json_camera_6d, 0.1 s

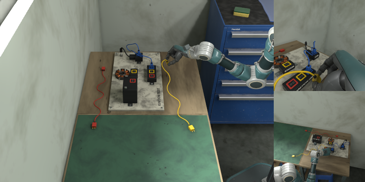R 164 -154 1695, -59 61 53, -33 -78 53, 6, tips 14 32 124, 15 61 125, 7 45 63, -10 43 56, -22 42 51. Base. Camera 1096, -1 -76 -65
{"arm": {"position": [0.164, -0.154, 1.695], "rotation": [-0.737, -0.133, -0.663, -0.334, -0.781, 0.528], "gripper": 0.006, "thumb": [0.014, 0.032, 0.124], "index": [0.015, 0.061, 0.125], "middle": [0.007, 0.045, 0.063], "ring": [-0.010, 0.043, 0.056], "little": [-0.022, 0.042, 0.051]}, "base": [0.000, 0.000, 0.000]}

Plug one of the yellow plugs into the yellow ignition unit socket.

{"arm": {"position": [0.151, -0.159, 1.702], "rotation": [-0.713, -0.294, -0.637, -0.220, -0.769, 0.601], "gripper": 0.000, "thumb": [0.016, 0.044, 0.121], "index": [0.017, 0.050, 0.122], "middle": [0.007, 0.045, 0.063], "ring": [-0.010, 0.044, 0.055], "little": [-0.021, 0.042, 0.051]}, "base": [0.000, 0.000, 0.000]}
